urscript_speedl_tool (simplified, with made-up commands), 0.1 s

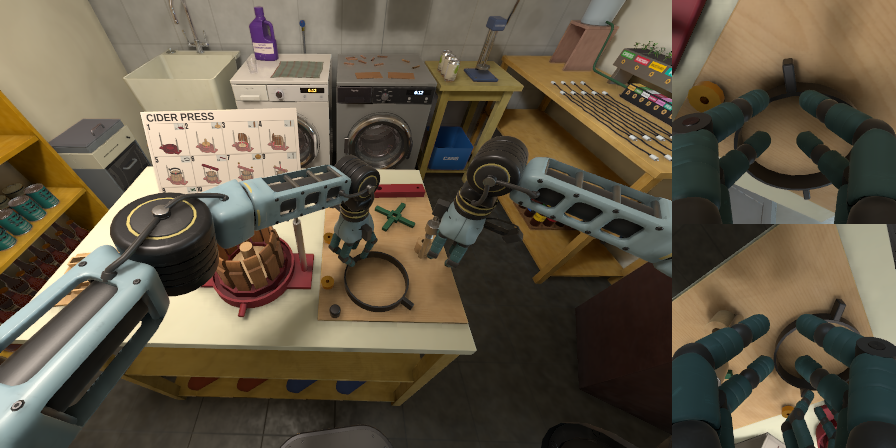R 223 441 322, -4 100 4, -52 1 -86, 18, tips 19 -18 131, 19 17 130, -19 17 130, -19 -16 131. L 40 516 372, 2 100 -4, 80 1 60, 21, tips 18 19 131, 19 -19 132, -19 -19 131, -19 18 131. Base. Head -6 48. Camera 1426, 0 74 67, 100 0 0

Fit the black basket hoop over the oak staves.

right: speedl(in_tool([-0.054, 0.159, 0.176, -0.07, -0.05, 0.40]), a=5)
right: rq_move(207)
right: set_thumb([0.000, 0.000, 0.000])
right: set_index([0.000, 0.000, 0.000])
right: set_middle([0.000, 0.000, 0.000])
right: set_ring([0.000, 0.000, 0.000])
left: speedl(in_tool([-0.011, 0.009, 0.010, 0.02, -0.11, -0.14]), a=5)
left: rq_move(207)
left: set_thumb([0.000, 0.000, 0.000])
left: set_index([0.000, 0.000, 0.000])
left: set_middle([0.000, 0.000, 0.000])
left: set_ring([0.000, 0.000, 0.000])
set_base([0.000, 0.000, 0.00])
set_head([0.00, 0.00])
